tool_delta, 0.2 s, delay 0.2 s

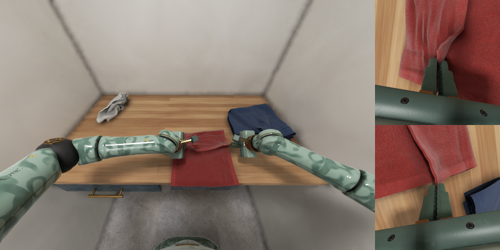R 231 519 366, -27 81 52, 0 -54 84, 2. L -17 520 361, 26 82 51, 1 53 -85, 5. Base. Head 0 46. Camera 1369, 0 72 70, 100 0 0

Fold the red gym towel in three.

R500486503499500500498 L499515503501500500498 B500500500
